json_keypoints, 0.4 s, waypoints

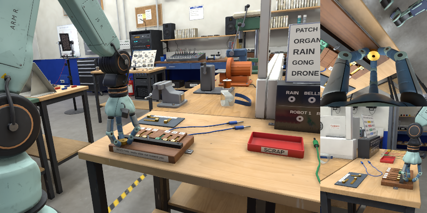R 304 -46 40, 0 0 -100, -25 97 0, 24, tips 0 -20 147, 17 10 147, -18 10 146. Base. Camera -289 -466 332, 88 41 -25, 41 -91 -6
{"arm": {"points": [304.2, -46.3, 160.5, 310.0, -67.3, 40.4, 298.9, -24.4, 40.6], "thumb": [0.0, -20.1, 146.7], "index": [17.3, 9.5, 146.6], "middle": [-17.8, 10.4, 146.1]}, "base": [0.0, 0.0, 0.000]}

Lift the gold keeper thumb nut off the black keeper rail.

{"arm": {"points": [304.0, -46.4, 159.2, 311.4, -73.7, 39.1, 297.1, -18.0, 39.3], "thumb": [0.0, -26.4, 146.7], "index": [23.6, 13.3, 146.7], "middle": [-22.9, 13.0, 146.2]}, "base": [0.3, -0.4, 0.001]}
